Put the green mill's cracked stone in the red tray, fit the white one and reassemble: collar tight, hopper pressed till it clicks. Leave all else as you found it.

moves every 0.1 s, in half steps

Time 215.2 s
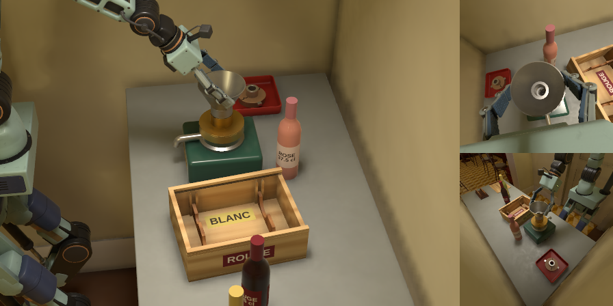C543 R496780615562577511517500401113e376685598

R502502500
R502494500
R502492500
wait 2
R502494500
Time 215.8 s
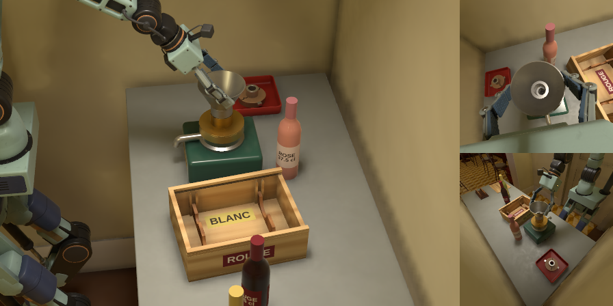C543 R496780615561579510517500401113e375685598

R502496500
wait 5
R504500501500502500524
hold
R502502500
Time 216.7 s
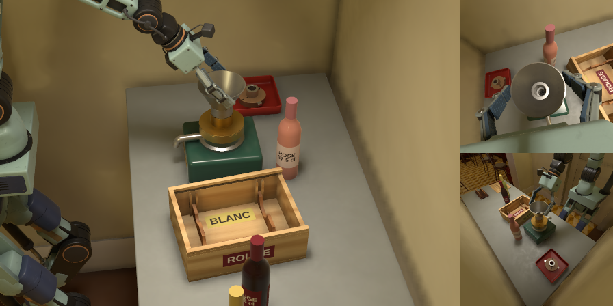C543 R497779615561578510516500401127e376685598

R498506500
hold
R500498500
R496486499500500502500
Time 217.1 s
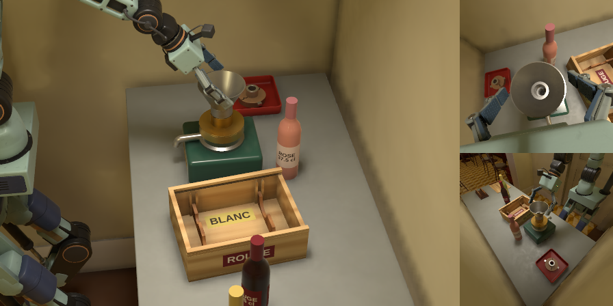C543 R496779615561579510516500401138e376685598

R494472499499500504500
R492450499499502508500
R488430498498502510500
R486422499498502512500
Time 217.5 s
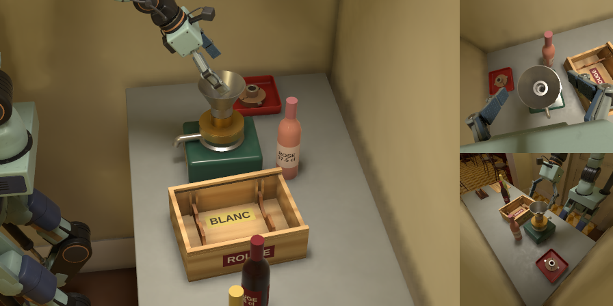C543 R494767615556582508515500401138e372685597

R486426499498502512500
R492444501498502510500
R494464499499502506500
R498484500
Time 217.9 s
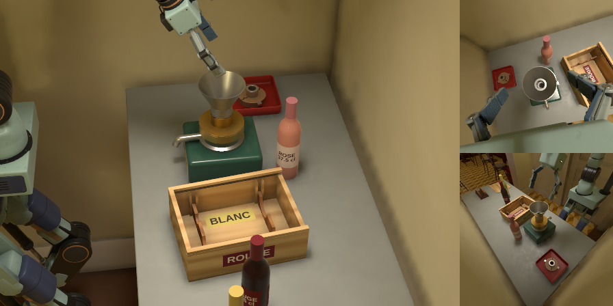C543 R492756614551586507514499401138e370685597

R500496500500500502500
hold
hold
hold
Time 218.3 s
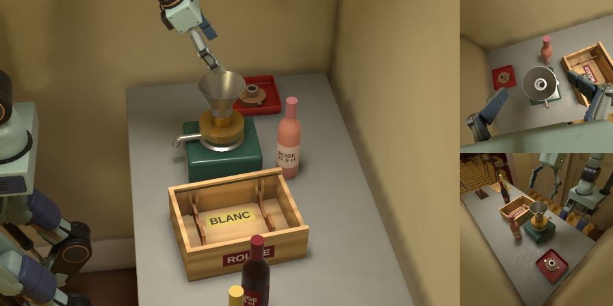C543 R492756614551586507514499401138e371685597

hold
hold
hold
hold
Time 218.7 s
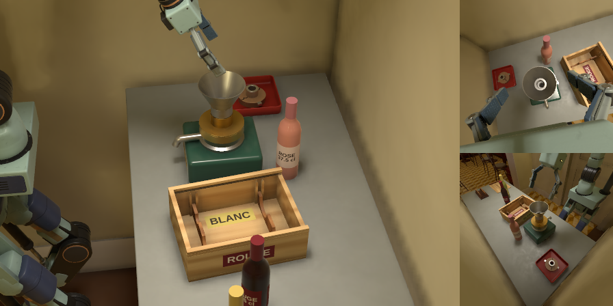C543 R492756614551586507514499401138e371685597

hold
hold
hold
hold
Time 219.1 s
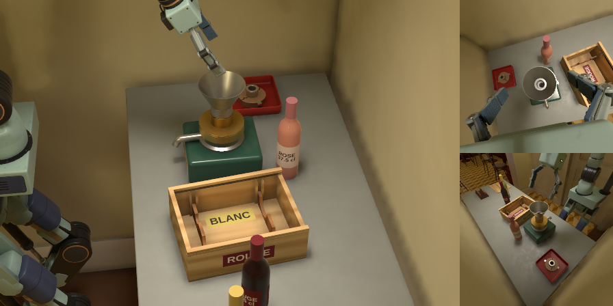C543 R492756614551586507514499401138e371685597

done
